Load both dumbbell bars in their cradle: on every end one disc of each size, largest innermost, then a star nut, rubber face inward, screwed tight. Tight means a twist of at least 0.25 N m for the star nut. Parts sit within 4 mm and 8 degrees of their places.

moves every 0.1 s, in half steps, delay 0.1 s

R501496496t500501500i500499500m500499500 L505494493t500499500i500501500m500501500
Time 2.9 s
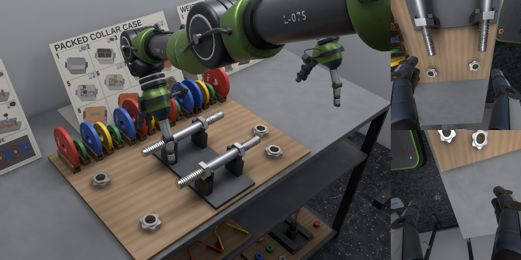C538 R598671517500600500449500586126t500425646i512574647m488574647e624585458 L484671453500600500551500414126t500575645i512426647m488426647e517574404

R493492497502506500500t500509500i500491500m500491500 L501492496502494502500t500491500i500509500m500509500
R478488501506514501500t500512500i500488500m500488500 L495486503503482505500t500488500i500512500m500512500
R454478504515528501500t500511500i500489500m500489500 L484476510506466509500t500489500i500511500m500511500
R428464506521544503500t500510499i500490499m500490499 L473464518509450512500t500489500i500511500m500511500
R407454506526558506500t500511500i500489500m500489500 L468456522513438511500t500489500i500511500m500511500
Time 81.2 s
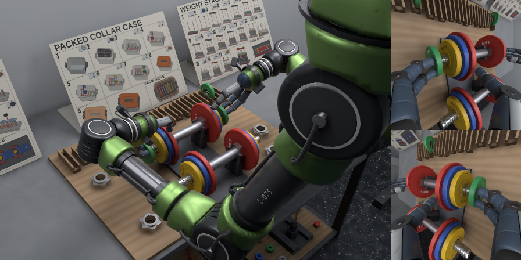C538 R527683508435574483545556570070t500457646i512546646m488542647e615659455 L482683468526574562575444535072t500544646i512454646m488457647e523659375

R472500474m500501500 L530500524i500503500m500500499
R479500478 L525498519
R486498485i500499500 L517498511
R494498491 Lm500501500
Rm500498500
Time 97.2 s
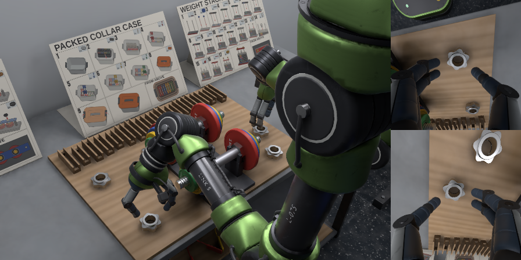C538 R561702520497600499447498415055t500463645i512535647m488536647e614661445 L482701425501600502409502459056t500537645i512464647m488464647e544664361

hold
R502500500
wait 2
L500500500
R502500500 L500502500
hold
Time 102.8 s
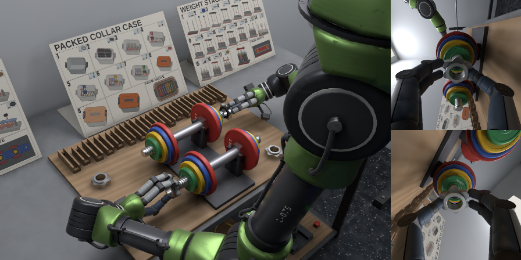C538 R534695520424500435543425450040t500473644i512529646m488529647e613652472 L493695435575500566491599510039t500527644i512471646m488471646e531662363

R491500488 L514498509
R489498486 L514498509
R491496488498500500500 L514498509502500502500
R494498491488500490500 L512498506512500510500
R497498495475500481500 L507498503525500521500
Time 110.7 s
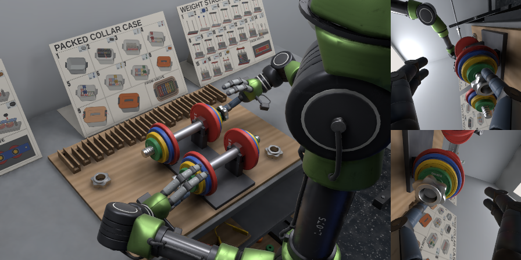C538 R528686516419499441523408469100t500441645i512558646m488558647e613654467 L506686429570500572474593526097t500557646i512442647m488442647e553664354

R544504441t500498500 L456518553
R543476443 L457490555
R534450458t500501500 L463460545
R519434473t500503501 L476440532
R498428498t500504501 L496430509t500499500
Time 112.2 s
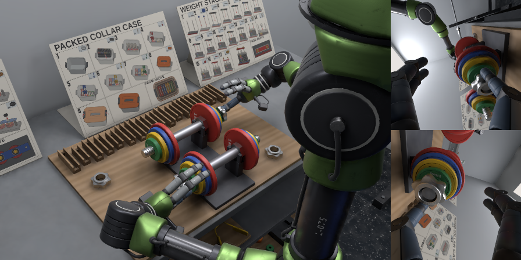C538 R527686516419499441523408469099t500442646i512558646m488558647e613654467 L507685430570500572474593526095t500554647i512442647m488442647e553664354

R546508440 L458520552t500506499
R543476445 L457490555t500505499
R535454453 L461464548
R519434475 L476442530
R501426496t500504501 L492430512
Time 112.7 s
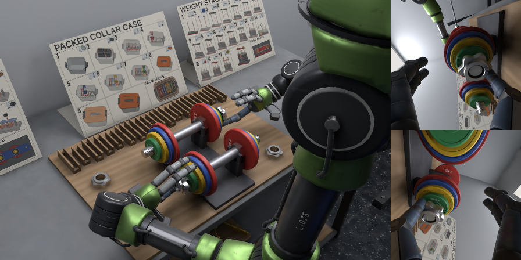C538 R535685506419500442522407469105t500436644i512558646m488558647e619659455 L499687440570500572474593526102t500562645i512442647m488442647e543664358

R480430521t500506501 L512430489t500499500
R464446539t500506501 L528440471
R452474552t500503501 L543464453t500495501
R453502554 L553492443500500498500t500494501
R459532544 L551522445t500496501
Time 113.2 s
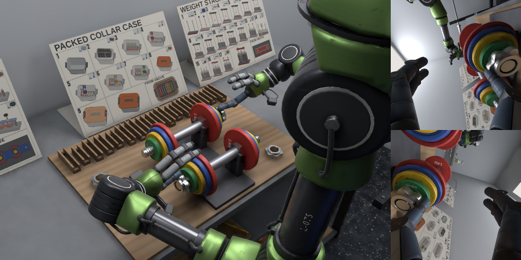C538 R530675511419500442522407470097t500444646i512558646m488558647e617658458 L502675437569500572472592526101t500560645i512442647m488442647e546664357

R472554529t500498500 L543548455
R490566508t500497499 L525564476
R506570488t500496499 L505572497t500503500
R525558466t500495499 L484564520
R538540450t500496499 L471550537t500505499
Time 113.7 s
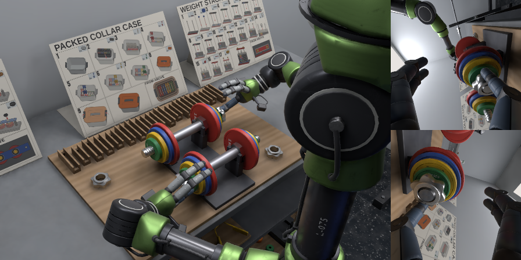C538 R526686515419499441523408469099t500442646i512558646m488558647e612654466 L508685431570500572473593526095t500555646i512442647m488442647e554664353

R540514450 L465526543t500506499
R534496458 L470506540
R521490473 L479498525t500503499
Rt500501500
R505496493t500502501
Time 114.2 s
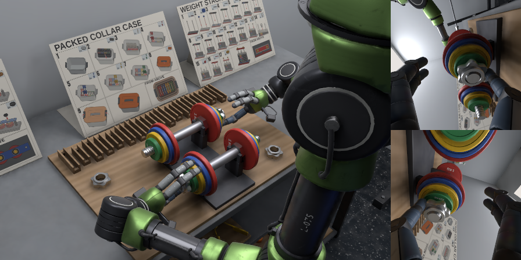C538 R532689507419500442522408469103t500438645i512558646m488558647e617659457 L502689438570500572474593526101t500561645i512442647m488442647e546664357

Rt500503501
Rt500504501
Lt500499501
R502498498t500504501 Lt500498501
Lt500497501
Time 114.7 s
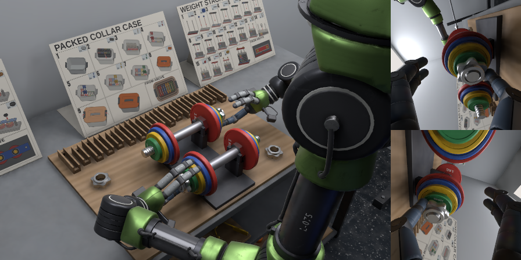C538 R532688507419500442523408469102t500439645i512558646m488558647e618659456 L502689439569500572473593526103t500562645i512442647m488442647e546664357

hold
Lt500497501
Rt500503500 Lt500496501
R503506495 L502508498
R508520490 L503522497
R502528498 L513526485t500496500
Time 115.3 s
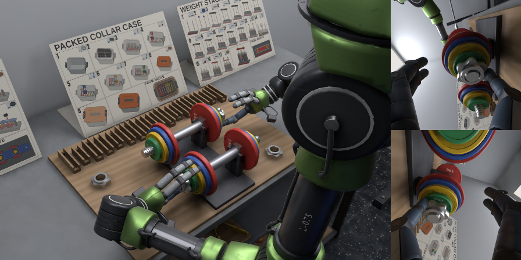C538 R532689507419500442522408469100t500441645i512558646m488558647e618659456 L502690439569500572473593526101t500560646i512442647m488442647e546664357

R487530515t500500501 L529520465t500499500
R473520533t500498500 L542500450t500501500
R463506543 L549476444
R468492538 L542452452
R481480525 L533434464
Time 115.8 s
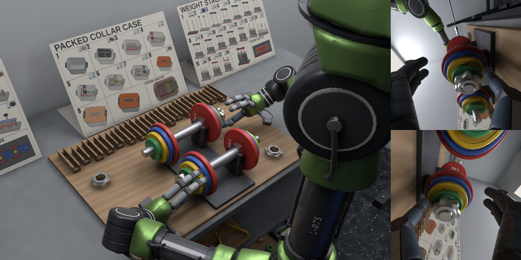C538 R529693510419499441523408470100t500441646i512558646m488558647e615657462 L507692432569500572473593526099t500558646i512442647m488442647e552664354

R494476510 L516424480
R502474498 L503418497
R510482488 L487422515
R516494480 L473432533
R524498470 L467454536
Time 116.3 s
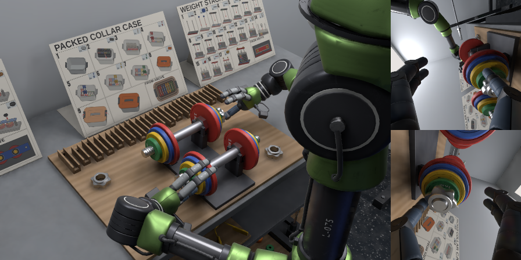C538 R527690513419500442523408469100t500441646i512558646m488558647e614656464 L511678429569500572473593526099t500559646i512442647m488442647e557663352

R534494460 L472482531
R537478455 L484504520
R535460457 L492516510
R524444470 L502518498
R510434488t500503500 L511518487
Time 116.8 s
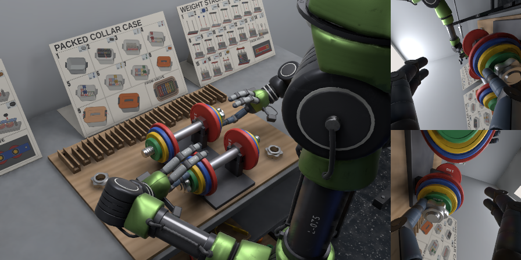C538 R533687506419500442522408469103t500439645i512558646m488558647e618659455 L505674435570500572473593526099t500559646i512442647m488442647e550664355

R494434510 L521528477
R477442528t500504501 L527544473t500501499
R468462540t500504501 L518560482
R461484546 L505570497t500503499
R463506543t500501500 L485564518t500504499
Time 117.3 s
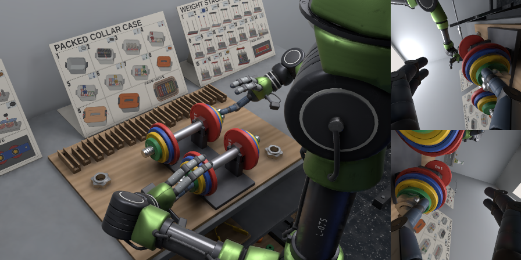C538 R532676507419500442522407470099t500442646i512558646m488558647e618659456 L509680431569500572473593526097t500557646i512442647m488442647e554664353

R471520533 L469552536
R481528523t500497499 L458526550t500505499
R489528513t500495499 L455500555
R495522505t500493499 L460470548t500503500
Rt500491499 L471446535t500502500
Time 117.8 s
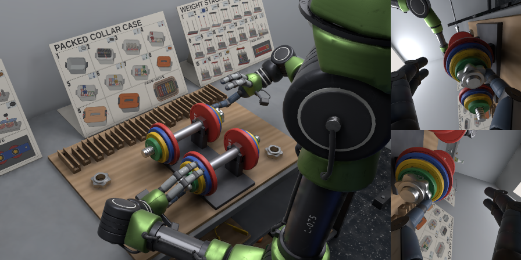C538 R526678513419499441523407470094t500447646i512558646m488558647e613655464 L504690437570499572474593526100t500559645i512442647m488442647e547664356

Rt500490499 L487432513
Rt500489499 L505428493t500499500
Rt500488498 L523438472t500497501
L537458457t500496501
R505504495t500489498 L544484449t500494501
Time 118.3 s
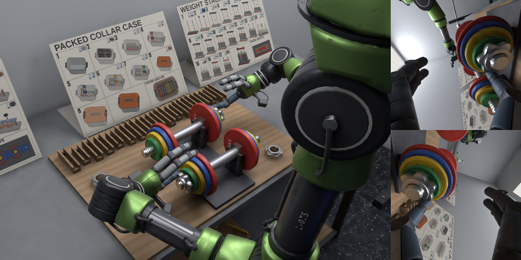C538 R525680515419499442523408469097t500445646i512558646m488558647e613655464 L500679441569500572473593526105t500564644i512442647m488442647e544664358

Rt500490498 L539508454
Rt500491498 L531522464t500498500
L521528477t500501500
L515524484t500504500
Lt500506499
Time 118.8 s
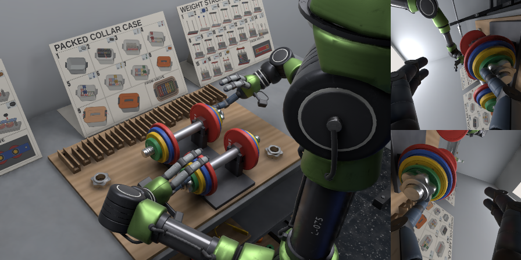C538 R525680514419499442524408468102t500439646i512558646m488558647e613655464 L506677434569500572472592527094t500553646i512442647m488442647e552664354

Rt500494498 Lt500510499
Rt500495498 L512512491t500512498
Rt500496498 Lt500514498
Rt500497499 Lt500516497
Rt500498499 Lt500518497
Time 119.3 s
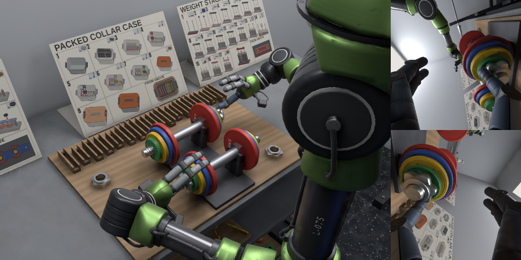C538 R525680514419499442524408469104t500437645i512558646m488558647e613655464 L507678433569499573471591529091t500550647i512442647m488442647e553664354

Rt500499499 Lt500519496
R502502500t500499500 L510508492t500520496
R491500514t500499500 L509494494t500521495
R483494524t500500501 L505480493t500522495
R486476520t500501500 L497482486t500521494
R497458503t500503501 L483488479t500517495
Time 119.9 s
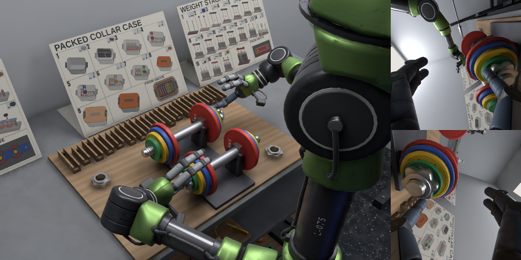C538 R524680517419499442523408469104t500437645i512558646m488558647e612654466 L508676433569499572472592528102t500561645i512442647m488442647e553664354

R512450481 L469494470
R524454468 L459494462498500498500t500509497
R526474468t500501500 L449488456500500500500t500501500
R523496472 L445480455502498502500t500490503
R516512482 L448476458503498503500t500487504
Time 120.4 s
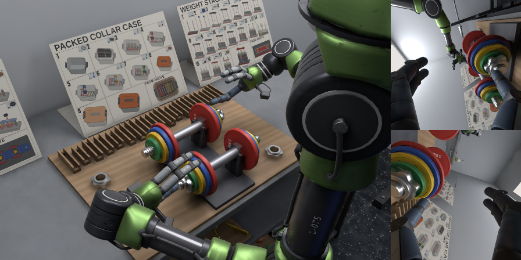C538 R526673513419500442522408469101t500441646i512558646m488558647e614656463 L500673427569499572473592527113t500572642i512442647m488442647e549664355

R510520490 L453476463503500503500t500489503
R502520500 L462480469503500503500
R497522505 L472484477
R494522508 L484492485
R492522508
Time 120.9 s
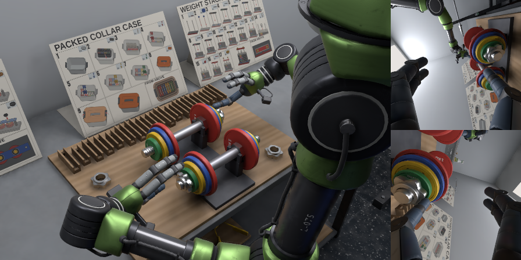C538 R527676513419499442523408469098t500443646i512558646m488558647e615657462 L492670420569500573471591528101t500560645i512442647m488442647e543664357

R494524508t500496500
R493524506t500494499
Rt500491499
R496514501t500488498
Rt500484498
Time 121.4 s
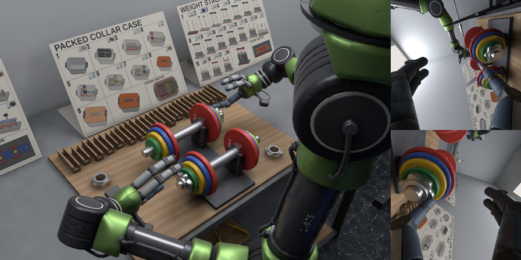C538 R527679514419499442523408469090t500451647i512558646m488558647e613655464 L491669420569500573471591528100t500560646i512442647m488442647e542664357

Rt500481497
Rt500479496
Rt500477495
Rt500475495
Rt500474494
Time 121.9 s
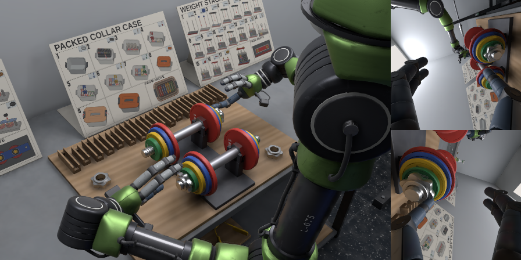C538 R526679514419500442523408469090t500451647i512558646m488558647e613655464 L491669420569500573471591528100t500560646i512442647m488442647e542664357

Rt500473494
Rt500471493
Rt500470492 L498500502
Rt500469491 L497500503
Rt500468491
Rt500467490
Rt500467490
Rt500466489
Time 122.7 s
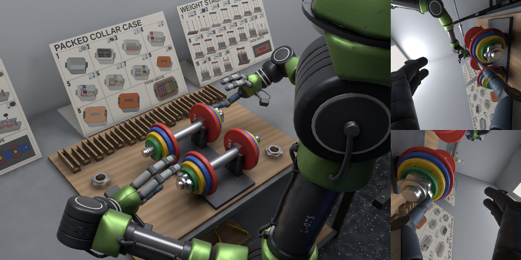C538 R526679514419499441523408469095t500446646i512558646m488558647e613655464 L491669420569500573471591529100t500560646i512442647m488442647e541664357

Rt500465488
R497504503t500464488 L494504508499500504500
R497486505t500464487 L483510516494502512500t500499500m500501500
R507480513 L466520530487504523500t500491500i500508500m500509500
R524488523t500472490i500499500m500499500 L450530544480508537500t500488500i500511500m500512500
R541502528506498490500t500495499i500490500m500491500 L437538557474512551500t500488500i500511500m500512500
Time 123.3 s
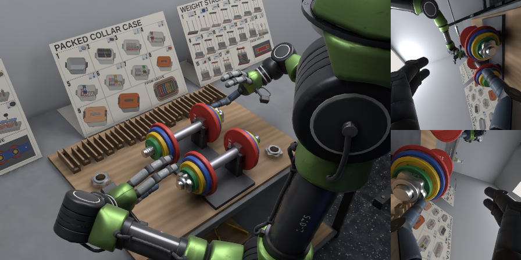C538 R526676514419499441523407470105t500436644i512558646m488558647e613655464 L489671421569505572466590527097t500558646i512444647m488444647e539664358

R551512519516492478500t500504502i500488500m500488500 L432542564472518559500t500488500i500511500m500512500
R556514504527486465500t500510504i500488500m500488500 L431542567471520564500t500488500i500512500m500512500
R562516486537482453500i500488500m500488500 L432542562472524566500t500497500i500502500m500503500
R566524475545480445500i500488500m500488500 L434542560472526566500t500488498i500509499m500510499
R569528468548480440500t500508501i500498500m500498500 L435542560474528565500t500499500i500501500m500501500
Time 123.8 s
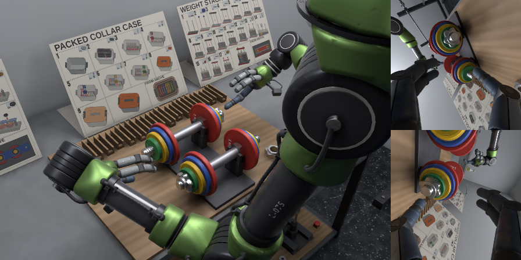C538 R537679516425523438508410457091t500435645i512543646m488543647e615655465 L474681435567548557433573517063t500541646i512459647m488461647e526661365

R568534464550480438500t500519502i500493500m500493500 L436542562473530563500t500489498i500509499m500509499
R568538458552482439500t500508500i500497500m500497500 L438540561473532563500t500502500i500501500m500499500
R568540454554482441500t500510499m500496500 L442540560473534563500t500501500i500501500
R569542452557484442500t500508499 L443538558475536563500t500504501
R568544448559488442500t500511500 L445538557475536563500
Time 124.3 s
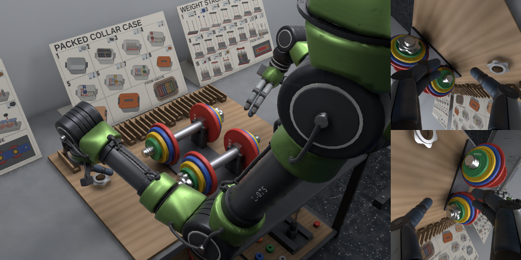C538 R550687510449567445483430430072t500448646i512536647m488537647e616659455 L462690445551579534414546522053t500535645i512465646m488465646e518657375

R568546446559490444500t500512500 L447538555475538563500
R563546445562494447500i500492499m500493499 L450538552477538561500
R557548444560496450500t500517497i500485497m500485497 L452538550478538558500
R546542449556498457500t500503500i500499500m500499500 L461534544480532549500
R533534456546500467500t500499500i500506501m500506501 L469526534484526540500
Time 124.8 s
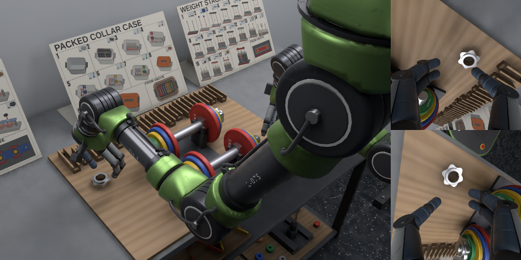C538 R565698500487597482468479408043t500468645i512527645m488528645e624663436 L449699457515599507410511543056t500537645i512464646m488464646e517654385

R520522469532500478500t500494501 L481516523490518527500
R511514483518500488500
R505506493
hold
hold
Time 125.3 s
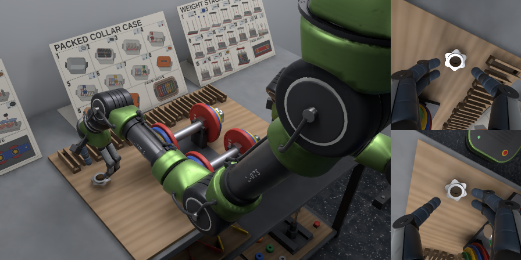C538 R568702495500600500467500406056t500463645i512536647m488536647e631664429 L445702460501600500414501552056t500537645i512464646m488464646e518653388

hold
hold
hold
L502498498
L503498495
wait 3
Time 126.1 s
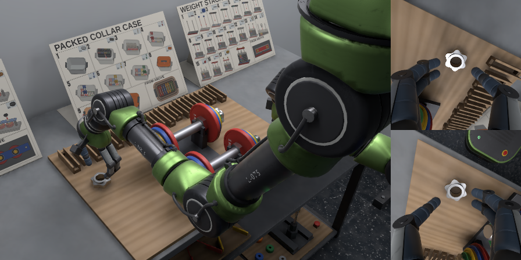C538 R568702495500600500467500406056t500463645i512536647m488536647e631664429 L445702460500600500414500552056t500537645i512464646m488464646e518653388

hold
R502516498500496500500 L502516498500502502500
R503532497500494500500 L502534498500504502500
R503546497 L501548496
R503548497 L502548498
R503542497 L502542498
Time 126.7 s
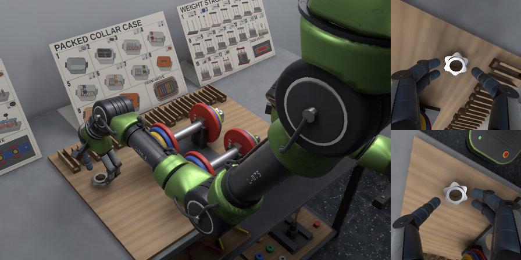C538 R568706495500600500469500405056t500463645i512536647m488536647e632664428 L445706460500600500415500553056t500537645i512464646m488464646e519654387

R502532498t500504500i500496500m500496500 L502532500t500496500i500504500m500504500
R502522498t500505500i500495500m500495500 L502520500t500495500i500505500
Ri500495500m500495500 Lt500495500m500505500
R502506500t500505500i500495500m500495500 L502504498t500495500i500505500m500504500
Rt500505500i500501500m500499500 Lt500495500i500499500m500500501
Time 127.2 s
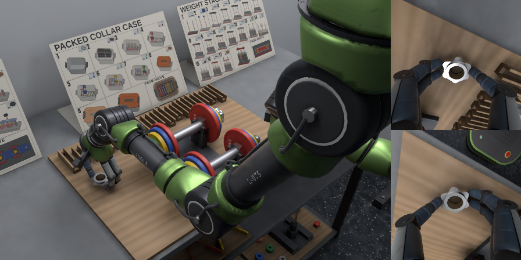C538 R568713495500600500470500405048t500467645i512532647m488532647e633664427 L445713460500600500415500553048t500532645i512468647m488467646e519654387

Rt500505500i500501500 Lt500495500i500499500
Rt500504499i500495499m500495499 Lt500495499i500504499m500504499
Rt500513496i500485497m500486497 Lt500486495i500513497m500513497
Rt500522492i500478494m500478494 Lt500477491i500521495m500520495
R507490503t500524491i500478494m500478494 L502488500t500476491i500521495m500521495
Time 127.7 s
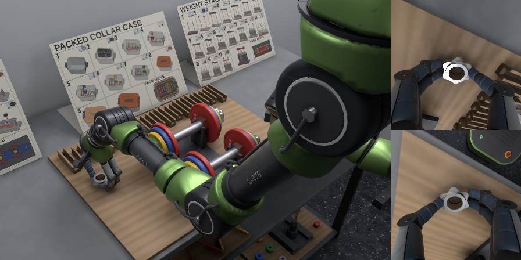C538 R568713495500600500470500405041t500472645i512530646m488530646e633664427 L445713460500600500415500553041t500527644i512470646m488469646e519654387

R515476511t500525491i500478494m500478494 L504472499t500476491i500522494m500522494
R516466515493500504500 L506460501503496493500
R514466515477498509500 L510460500506490480500
R507468511461498517500 L515466501508480463500
R500472508446496524500 L519472502513472448500
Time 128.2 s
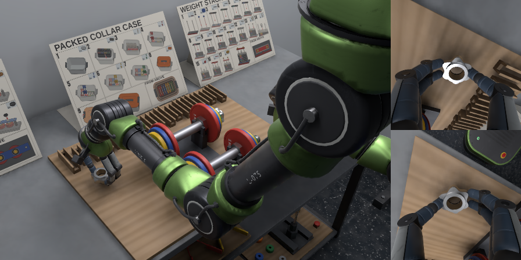C538 R570709497497600493470493405039t500473644i512529646m488529646e632664428 L446708460505600502414504550039t500526644i512471646m488470646e518654387

R494474508438494532500 L523476501515466437500
R491476506433494540500 L525476501515462431500
R490476502435496547500 L529478500514460427500
R492476500438498553500 L533478501512460428500
R491476498443500558500 L535480500512460428500
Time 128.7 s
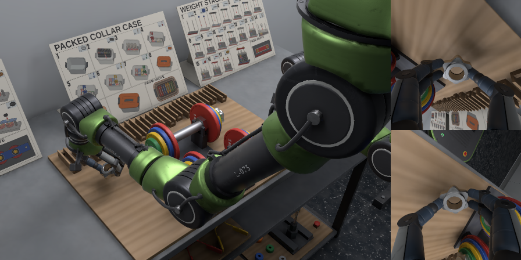C538 R568704497475584452481447417039t500473644i512529646m488529646e625663437 L452704461545587518413539531039t500526644i512471646m488470646e509649389

R489478498448502563500 L535482500512460428500
R487480497453504566500 L535484500510460426500
R487482495460506568500 L535484500510460426500
R486482493465510571500 L537484500510460426500
R486484491470514574500 L539484499510462424500
